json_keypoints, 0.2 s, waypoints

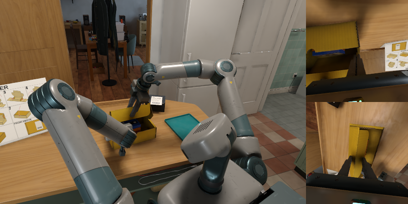R 629 -27 1073, 35 18 -92, -93 11 -34, 40. L 646 83 1001, 91 -7 -40, 7 100 -1, 2. Base. Camera -177 358 1631, 73 -47 -49, -52 -85 5
{"right": {"points": [586.7, -48.3, 1183.4, 657.2, -30.3, 1083.3, 601.1, -23.4, 1063.1]}, "left": {"points": [536.1, 91.2, 1048.7, 646.6, 93.9, 1000.8, 645.1, 72.0, 1001.1]}, "base": [0.0, 0.0, 0.000]}

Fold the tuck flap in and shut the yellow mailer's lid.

{"right": {"points": [592.2, -49.8, 1188.8, 661.6, -31.9, 1085.2, 587.5, -23.6, 1065.6]}, "left": {"points": [536.6, 91.4, 1048.6, 646.6, 92.8, 999.5, 645.1, 72.6, 999.9]}, "base": [0.0, 0.0, -0.001]}
